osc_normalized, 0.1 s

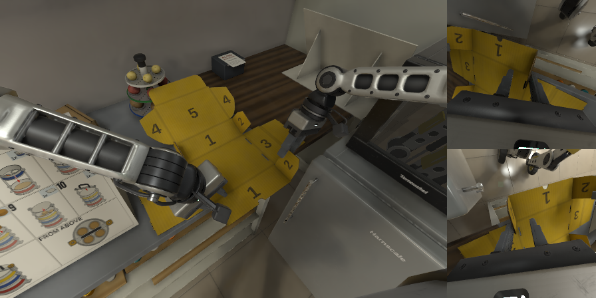R 436 -251 78, -18 38 -91, -39 82 42, 34. L 329 -31 77, 18 -38 -91, -39 82 -42, 34. Base. Head -10 50. Camera 116 -13 515, 63 -11 -77, -17 -98 0

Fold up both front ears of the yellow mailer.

[-0.030, 0.068, -0.006, 0.000, 0.000, 0.000, 0.48, 0.031, -0.060, -0.007, 0.000, 0.000, 0.000, 0.49, 0.000, 0.000, 0.000, 0.000, 0.000]
